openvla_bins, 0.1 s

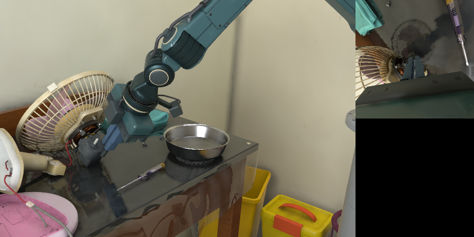R -140 49 907, -49 63 60, 40 77 -49, 5. Camera 426, 4 -94 -35

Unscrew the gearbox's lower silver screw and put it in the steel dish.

128 128 128 146 106 107 0
